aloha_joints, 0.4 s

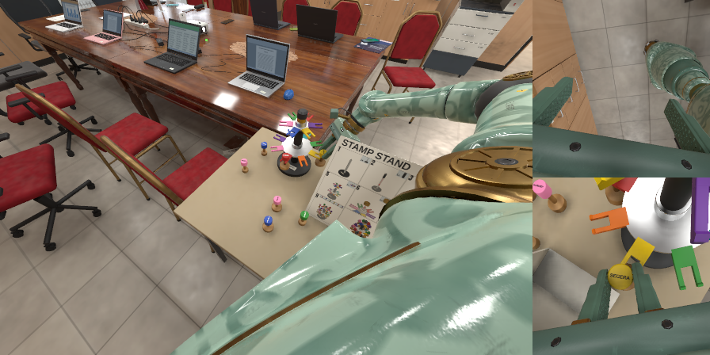R joints 63 86 -90 79 149 -62 104, 382 -517 917, 24 46 -85, 89 -46 1, 26. L joints 121 2 56 113 1 135 1, 170 502 1313, 0 0 -100, 0 -100 0, 110. Torso joints 393. Base. Head -37 53. Camera 108 -45 1422, 49 -36 -79, -60 -80 0
[2.105, 0.033, 0.977, 1.975, 0.023, 2.354, 0.017, 1.00, 1.092, 1.500, -1.575, 1.386, 2.598, -1.081, 1.813, 0.24, 0.393, 0.000, 0.000, 0.000, -0.638, 0.919]

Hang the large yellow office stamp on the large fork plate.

[2.105, 0.033, 0.978, 1.975, 0.024, 2.354, 0.017, 1.00, 1.135, 1.438, -1.605, 1.335, 2.587, -1.082, 1.835, 0.15, 0.393, 0.000, 0.000, 0.000, -0.637, 0.919]
